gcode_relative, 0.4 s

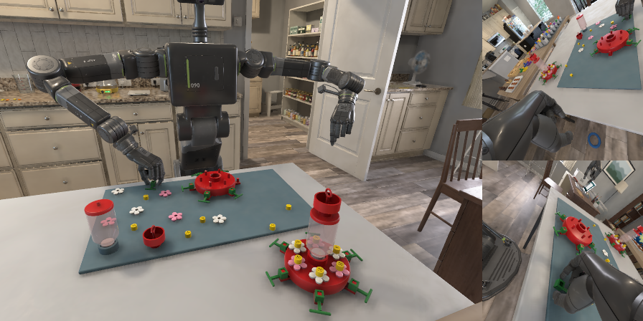R 295 -240 26, 0 0 -100, 36 93 0, 14, tips 15 26 124, 15 68 125, 6 44 74, -10 40 66, -22 39 60. L 412 413 165, 0 -1 -100, -70 71 -1, 16, tips 15 -25 125, 15 -69 125, 6 -43 74, -10 -41 65, -22 -39 60. Base. Camera 1160 -195 462, -87 29 -39, 31 95 2

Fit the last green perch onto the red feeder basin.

T1 G91 G1 X0.0 Y0.0 Z0.0 A0.0 B0.0 C0.0 S6.0
T1 M100 (thumb) 0.1 2.7 0.0
T1 M100 (index) 1.3 -5.8 0.1
T2 G91 G1 X0.0 Y0.0 Z0.0 A0.0 B0.0 C0.0 S16.1
